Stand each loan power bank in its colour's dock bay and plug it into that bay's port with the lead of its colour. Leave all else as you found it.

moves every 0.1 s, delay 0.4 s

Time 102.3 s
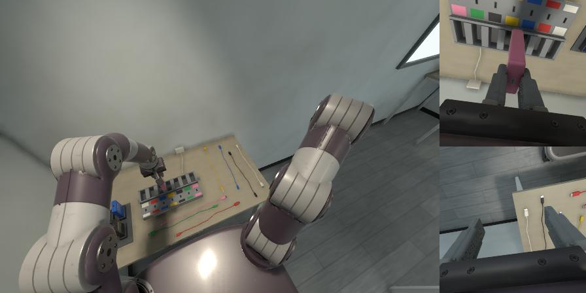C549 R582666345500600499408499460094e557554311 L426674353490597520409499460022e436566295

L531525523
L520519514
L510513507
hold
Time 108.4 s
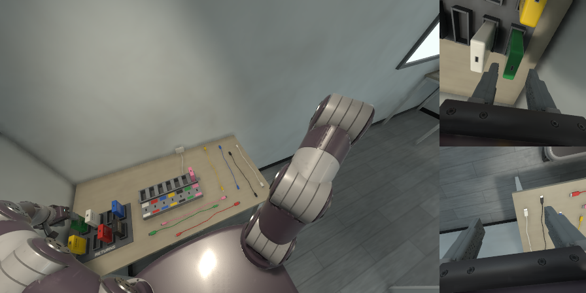C549 R583666345500600499408499460094e557554312 L326699307489598519413500451044e377594272

L499515501
L500510500500501500460
L501504500500501500460
L501501499500500500474
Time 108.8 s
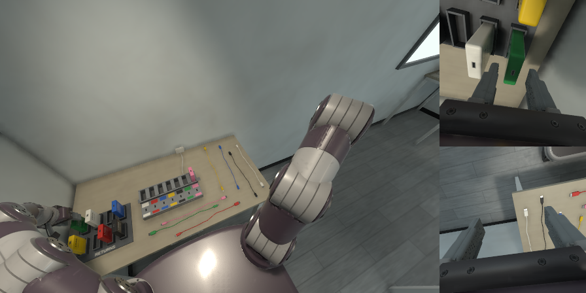C549 R583666346499600499408499460094e557554312 L326704308491597520410500457044e376599272

hold
L501499499
L501492499
L500482499
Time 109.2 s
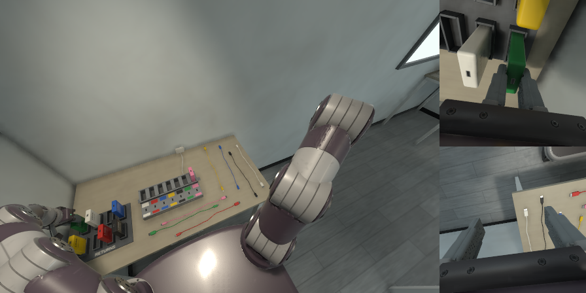C549 R583666345499600499408499460094e557554312 L325708309490597520409500458022e375604273

L500467499
L501454499
L502446499
L504444501
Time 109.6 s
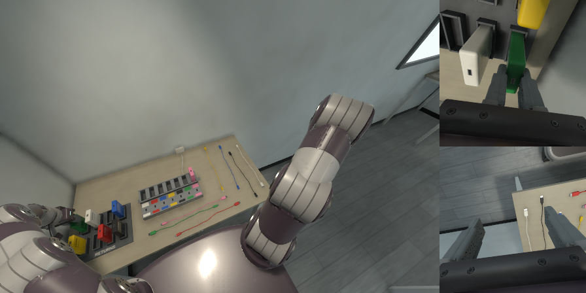C549 R583666345500600499408499460094e558554311 L326706308491597520409500458022e376603273

L511450506
L521461511
L535476518
L547489524
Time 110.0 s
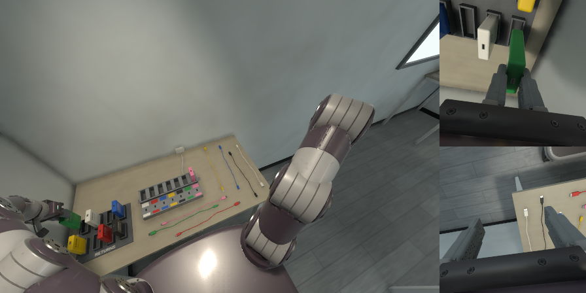C549 R583666345500600499408499460094e557554311 L326686308490597520409500458022e378589271

L554496527
Re500501500 L556498528501501499500e526483518
L555498528
L555499528
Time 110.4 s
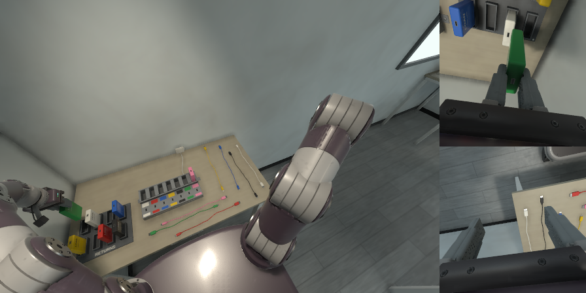C549 R583666346500600499408499460094e558554312 L337673315490597520409500458022e387574272

L555500528
L555498529
L556498528
L556499528
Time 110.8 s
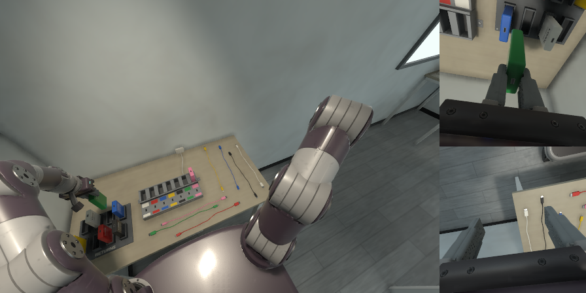C549 R583667345500600499408499460094e557554311 L361673327490597521409500458022e399568279

L555499528500501499500
L555499528
L555501528
L554504528
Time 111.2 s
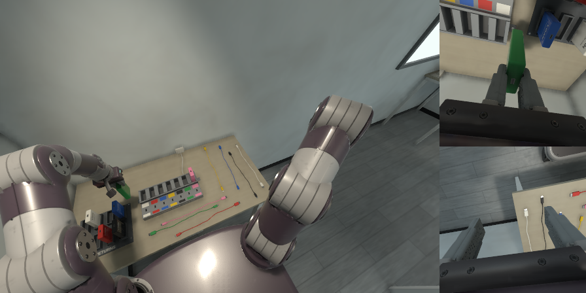C549 R583667345500600499408499460094e557554311 L385673340490597521409500458022e412565287

L552511527
L550518526
L549524525
L548527524
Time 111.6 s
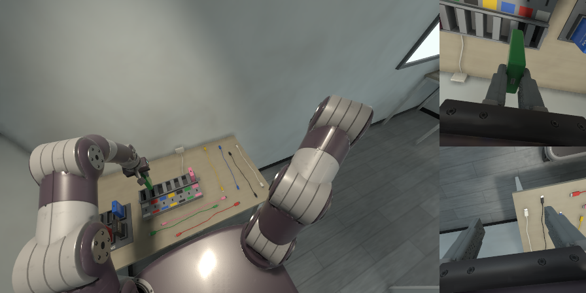C549 R582667345500600499408499460094e557554311 L408674353490597520409500459022e425566294

L543527521
L535525517
L522519511
L511513505
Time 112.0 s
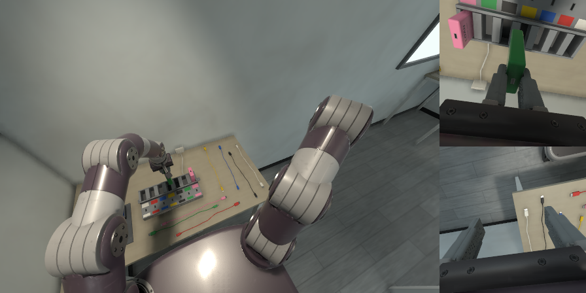C549 R582667345500600499408499460094e557554311 L430683364490597520409499459022e437575303

L503506501
hold
L500498499500501500500
hold
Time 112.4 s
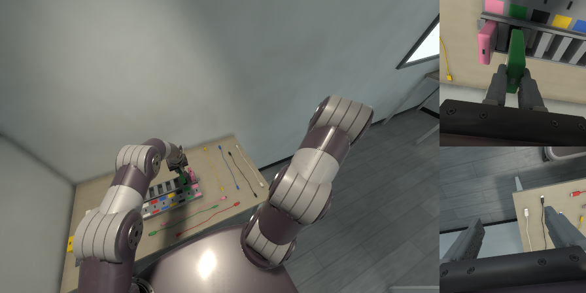C549 R582667345499600499408499460094e556554311 L442693371490597520409500459022e445587309

hold
L499502499
L498506500
L499511500
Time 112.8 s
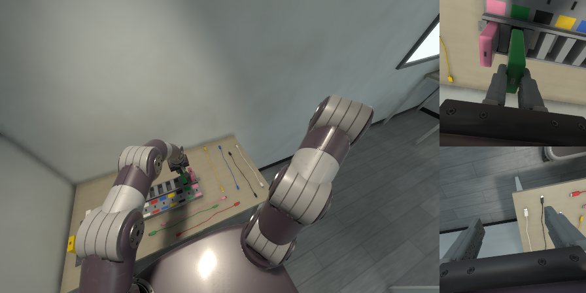C549 R582667345499600499408499460094e557554311 L443694371491597521408500460022e446589309

L499516500
L499522499
L499524499
L500518499
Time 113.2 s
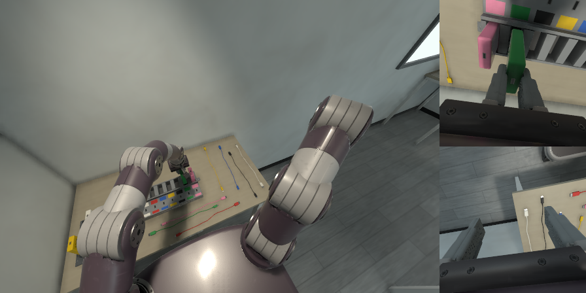C549 R582667345499600499408499460094e557554311 L443696372491597521408500460022e446591310

L500510499
L500504498
hold
hold
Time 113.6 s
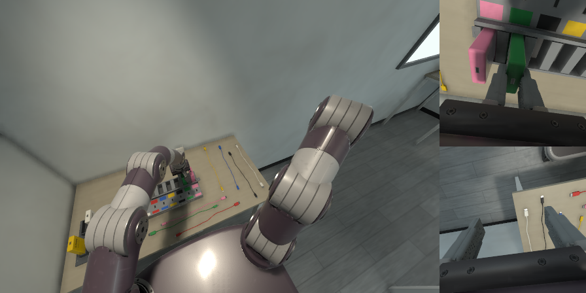C549 R582667345499600499408499460094e557554311 L443707372491597520409500460022e446598312

hold
L499502498500500500518
hold
hold
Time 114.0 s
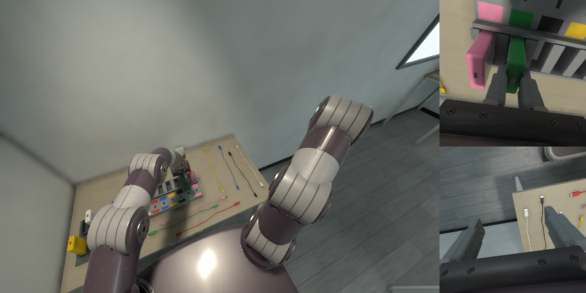C549 R582667345499600499408499460094e556554311 L443708372491597521408500460022e446601313

hold
L500495499
L500489498
L495483494500500499504
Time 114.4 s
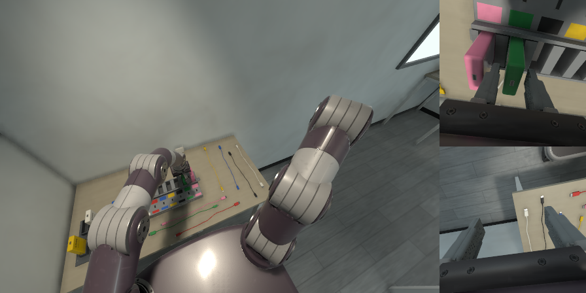C549 R582667345499600499408499460094e556554311 L443709372490597520408499460040e446601313

L488479488
L479482478
L470489469
L462495462
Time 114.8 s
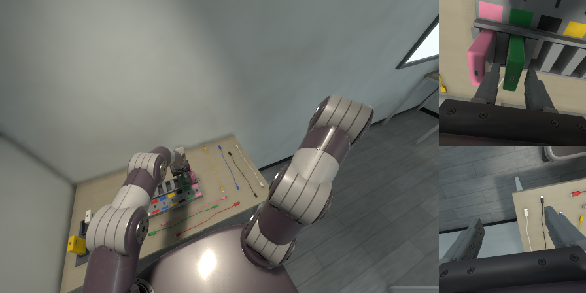C549 R582667345499600499408499460094e557554311 L443706372491597521408500460041e446600312

L459498458500500501500
L458500457
L459500458
L458500458
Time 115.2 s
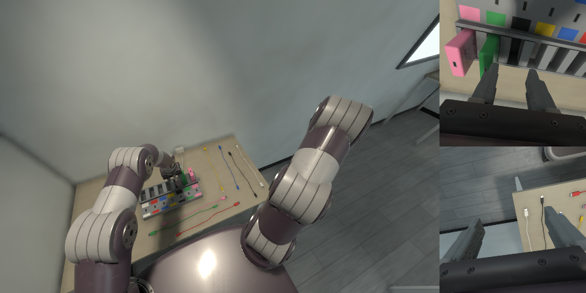C549 R582667345499600499408499460094e556554311 L432700361492597521408501460044e440589308

L458500458
L458500457
L457499457
L456499458
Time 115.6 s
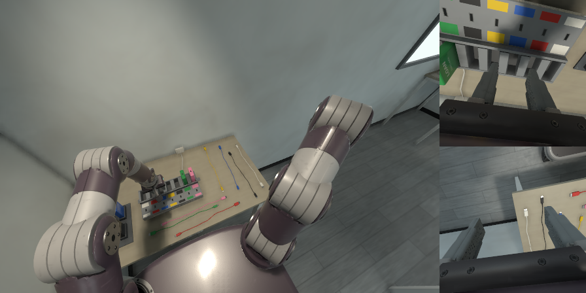C549 R582667345499600499408499460094e557554311 L415699344491597522408501460044e429581302

L457499458
L458500459
L460500461499499501500
L467499468
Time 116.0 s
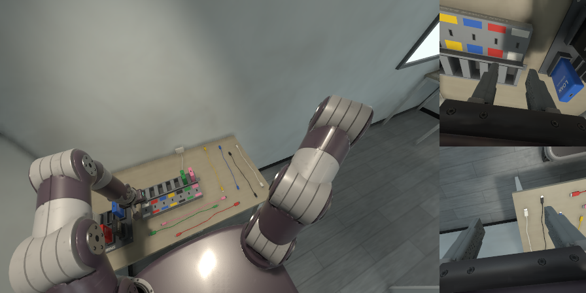C549 R582667345499600499408499460094e557554311 L397699325492597522408501460044e414577295

L477499477
L486499487
L494499495
hold
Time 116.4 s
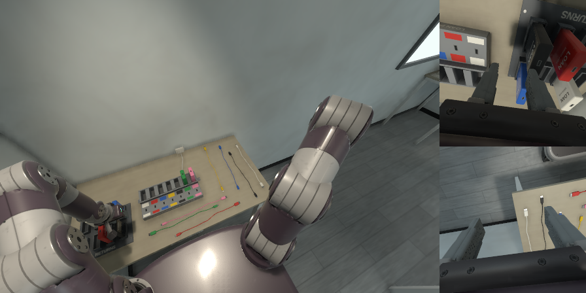C549 R583667346499600499408499460094e557555311 L381699308492597521409501460044e398576285

hold
hold
L499505499
L498510499
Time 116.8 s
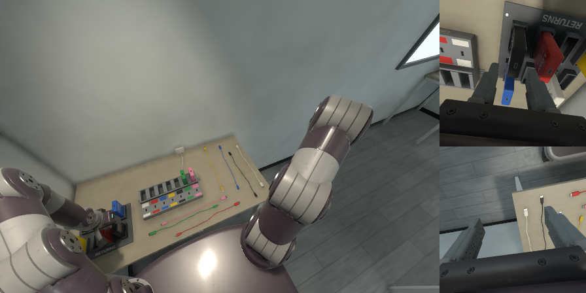C549 R583667346499600499408499460094e557555311 L376699304491597521409500460044e393575281

L497515499
L498518499
L499516499500500501500
L500510499500500501460
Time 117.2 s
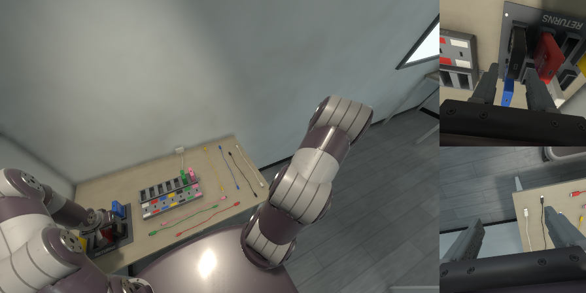C549 R582667346499600499408499460094e557554311 L376701304491597521409500459044e393576281

L500504499500500500460
L500500498500500500460
L500500498500500500478
L499499499
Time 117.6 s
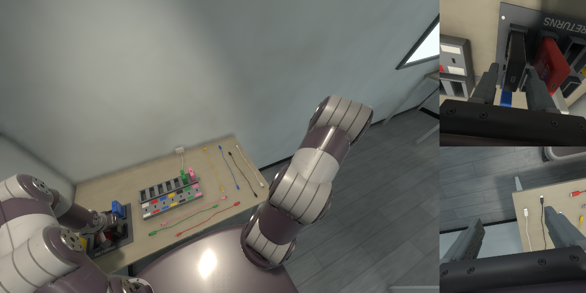C549 R583667346500600499408499460094e557555311 L375708304491597520409500459044e392583282

L499492499
L500483500
L502472501
L505464504
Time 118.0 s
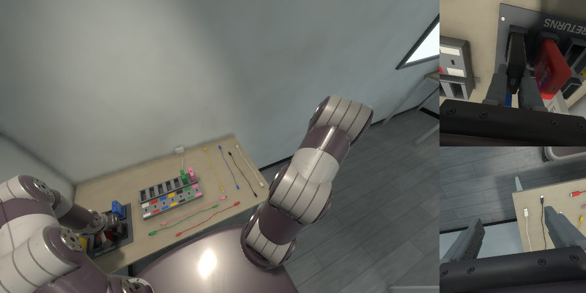C549 R582667346499600499408499460094e557555311 L375709304491597520409500459022e391584282

L514467513
L523476523
L531487534
L538495541
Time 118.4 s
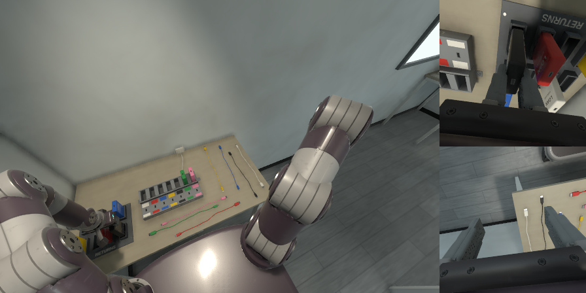C549 R583667345500600499408499460094e557554311 L376700304490597520409500459022e393578281

L541498543
L542498543
L539498540
L537499538
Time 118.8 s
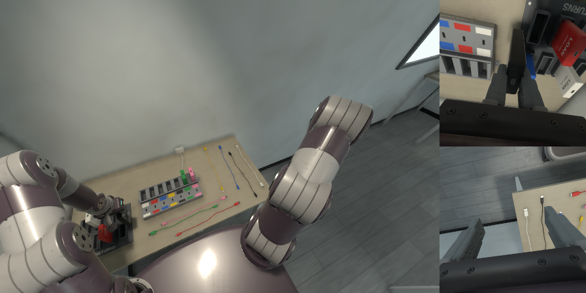C549 R583667346500600499408499460094e557554311 L386692316490598520409499459022e403569287

L538499538
L540498541
L541498543501500499500
L541498543
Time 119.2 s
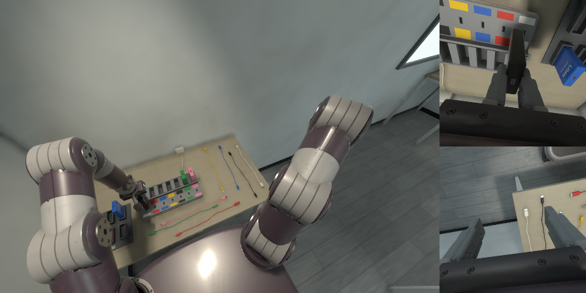C549 R582667345500600499408499460094e557554311 L403691335490598520409498459022e417570297

L537501538501501499500
L530504532
L520506521
L510506511
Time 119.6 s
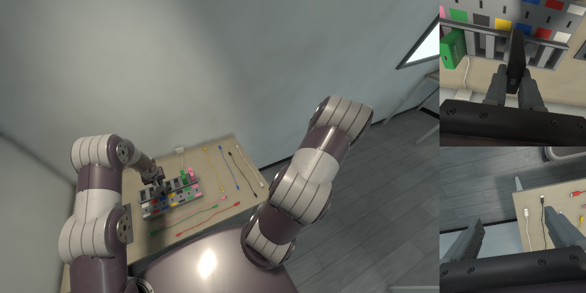C549 R582667345500600499408499460094e557554311 L420691353490598519409499459022e430574305

L503504504
hold
hold
hold
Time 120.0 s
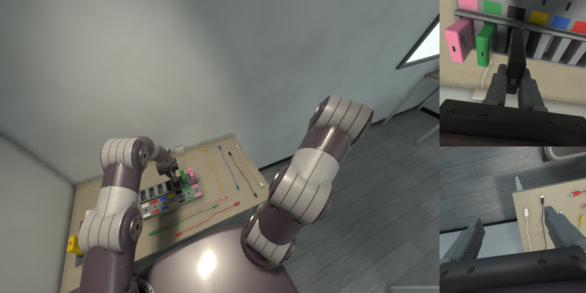C549 R582667345499600499408499460094e556554311 L431694365490598520408499460022e438582310

hold
L500502500
L500506501501500500500
L499511501
L499515500
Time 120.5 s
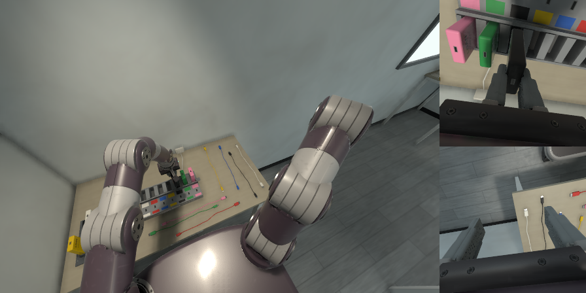C549 R582667345499600499408499460094e557554311 L432694366491597520408500460022e439584311

L499521499
L500524499
L500520498
L500512498
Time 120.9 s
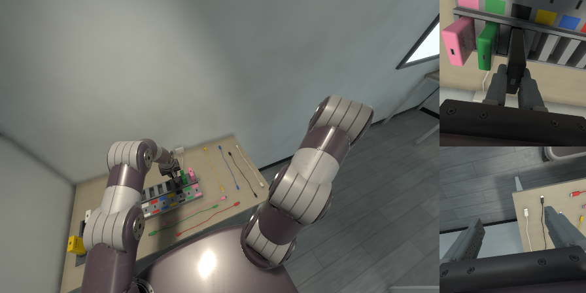C549 R582667345499600499408499460094e557554311 L432699367491597521408500460022e439587312

L499504499
hold
hold
hold
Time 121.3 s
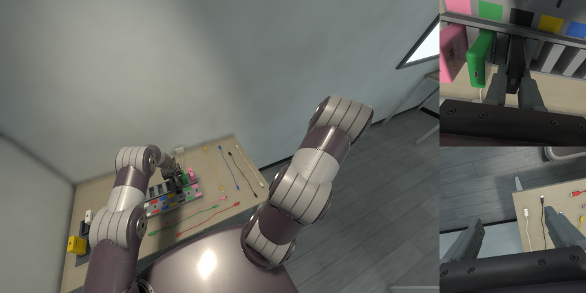C549 R582667345499600499408499460094e557554311 L432708367491597521408500460022e439595314

L499501498500500500518
hold
hold
hold
hold
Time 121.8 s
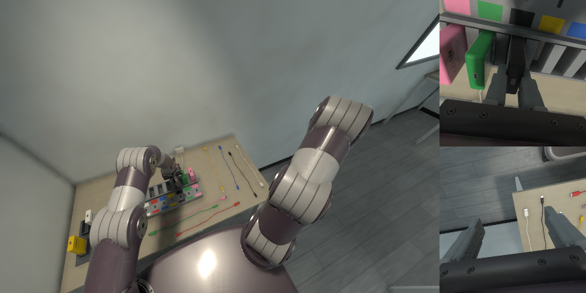C549 R582667345499600499408499460094e557554311 L432708368491597521408500460022e439596315

hold
L500495499
L500488498
L495482494500500500504
L486479488500499499500
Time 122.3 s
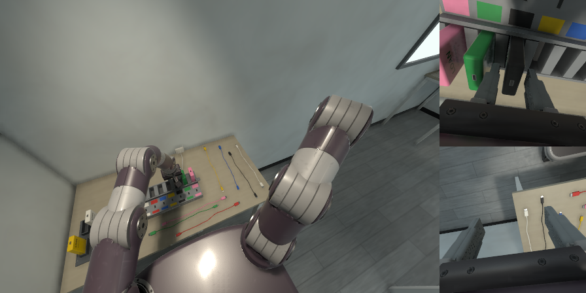C549 R582667345499600499408499460094e557554311 L432709367491597521408500460040e439596314

L475482479499499499500
L464489469498499499500
L457496463498498499500
L454499460498498499500
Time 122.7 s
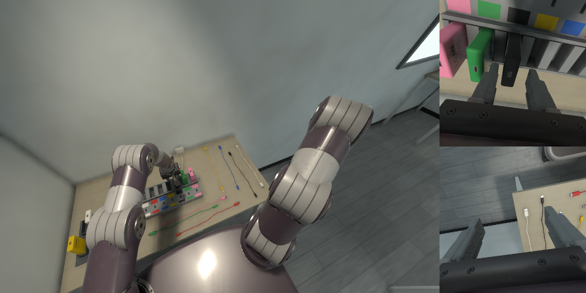C549 R582667345499600499408499460094e556554311 L430704366491597521408500460044e438592313

L453499459
L453500459499499499500
L453500460499498499500
L452499460499498500500
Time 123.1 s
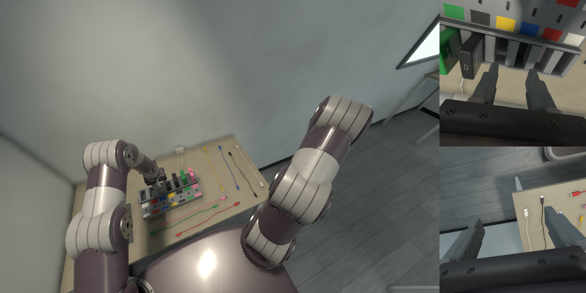C549 R582667345499600499408499460094e557554311 L415700353492598519409501458044e428583309

L452500458499498500500
L452501457500498500500
L452500458
L453500458501498501500
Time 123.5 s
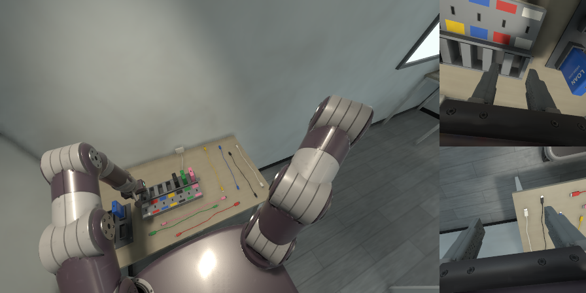C549 R582667345499600499408499460094e557554311 L395700336494598518410502456044e413579302

L453500458
Re500501500 L453500459500498501500e470503471
L453500460500497501500e471503472
L453501460500497502500e474505471
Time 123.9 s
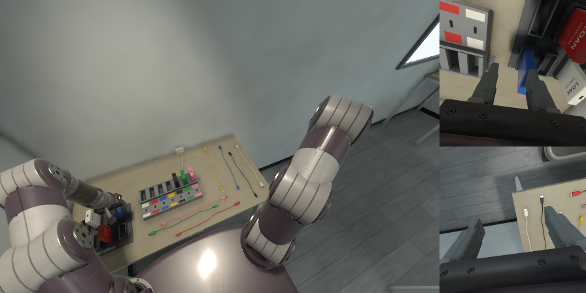C549 R583667345499600499408499460094e557555311 L375699319494598518411503454044e398579289

L454500460500498503500
L456499462500498503500
L464499468500498502500
L474500477500498501500
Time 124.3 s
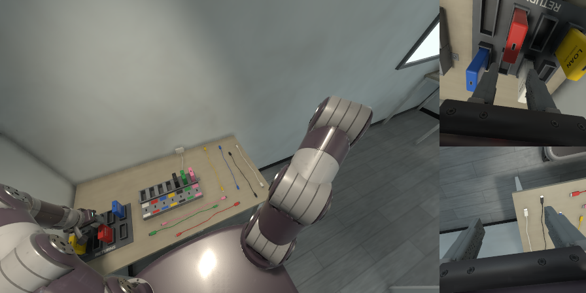C549 R583667346499600499408499460094e557555311 L354700301492598519413503451044e386580275

L485500487
L494499495
L499499499500500501500
hold
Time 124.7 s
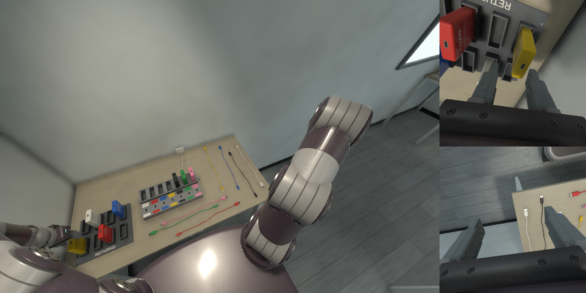C549 R583667346499600499408499460094e557555312 L337700287489598519414501448044e378583264

hold
L502503501500504501500
L503509502500509501500
L503514502500509501500
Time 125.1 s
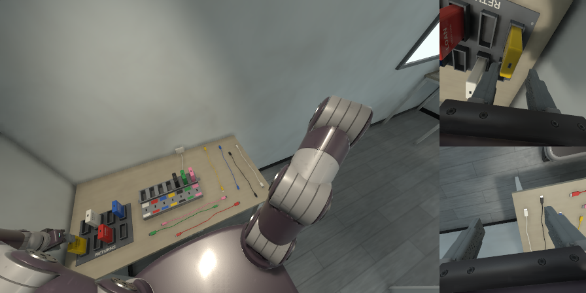C549 R583667346500600499408499460094e557555311 L335700285489597519415501448044e376584261

L503518502500508500500
L502515501
L501510499500501500460
L500504499500500501460
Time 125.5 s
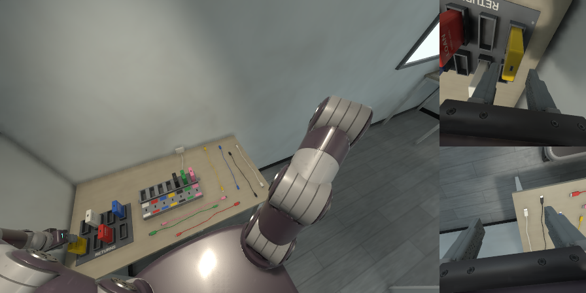C549 R583667346500600499408499460094e557555311 L335703286489597520411500455044e376586261

L500500499500500501468
hold
L500498499
L500492499
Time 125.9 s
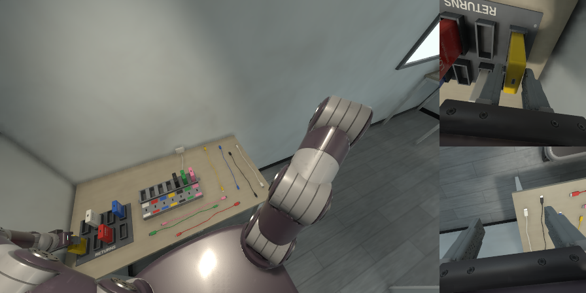C549 R583667346500600499408499460094e557555311 L336709286491597520408500460021e374592262

L500482500
L502469501
L506460503
L514457510
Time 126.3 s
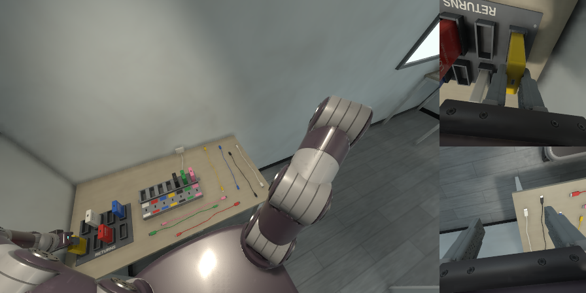C549 R583667346500600499408499460094e557555311 L336708286490597520408499460022e374592262

L522458518
L530462525
L536466531
L540470534
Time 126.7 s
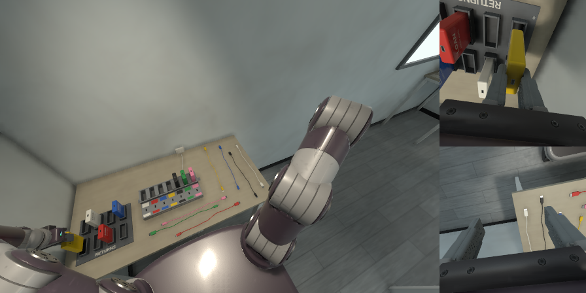C549 R583667346500600499408499460094e557555311 L337695288490597520409499460022e378582262

L542475535
L543483536501500498500
L544490538
L545495539
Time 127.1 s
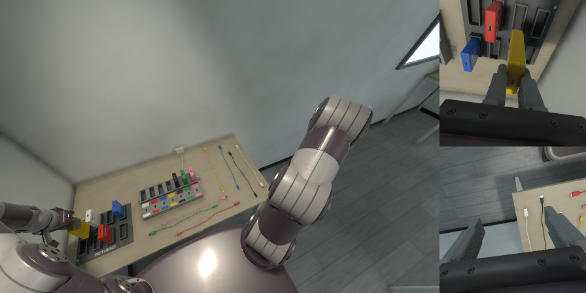C549 R583667346500600499408499460094e557555311 L350679299489597520409498460022e389567266

L546498539
L547499539
L547499539
L546500539
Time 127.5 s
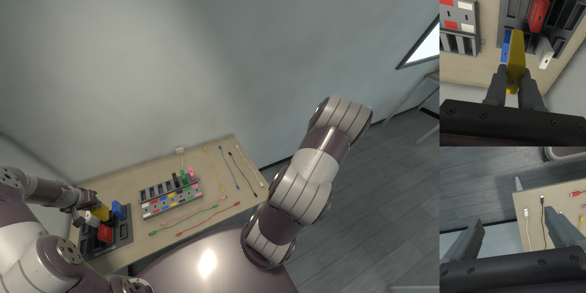C549 R583667346500600499408499460094e557555311 L369673316490597520409499459022e401560274

L546503538
L544509537
L542517536
L541524535
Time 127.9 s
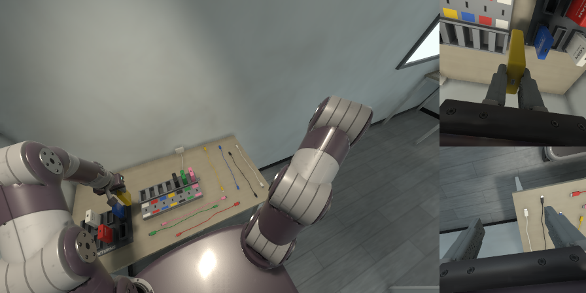C549 R583667345500600499408499460094e557555311 L388673333490597520409499459022e413560284

L539528533
L534529528501500499500
L528527522
L518521513
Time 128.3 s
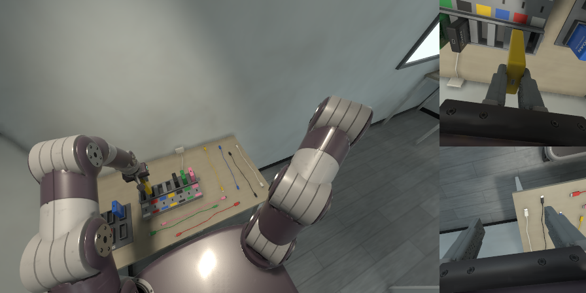C549 R582667345500600499408499460094e557555311 L407679349490597520409499459022e423566295

L509513505
L503506501
hold
hold
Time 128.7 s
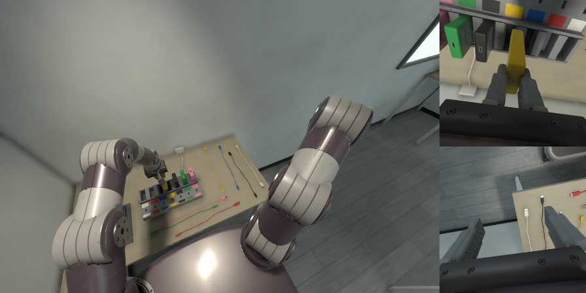C549 R582667345499600499408499460094e557555310 L420692360490597520409499459022e431579305

hold
L499501500
L499505500
L499511500
L500517500
